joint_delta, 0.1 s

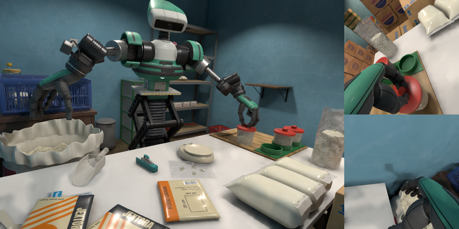R joints 82 52 -69 52 41 -101 120, 553 -589 932, 15 -9 -98, -53 -85 -1, 85, tips 15 -3 124, 21 97 126, 4 97 126, -13 98 122, -27 94 107. L joints 49 35 -47 98 20 -86 62, 580 187 851, 0 0 -100, -93 -36 0, 12, tips 16 -35 123, 24 -60 124, 6 -64 125, -10 -43 56, -22 -42 51. Torso joints 246. Base. Camera 1207 -571 1083, -85 49 -22, 48 87 7

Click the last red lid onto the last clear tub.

R500504501506501498501501t500500501i500500500m500500500r500500500l500503499 L510503510516512477493488t501480492i498508497m499512495r500500500l500500500 B500500500
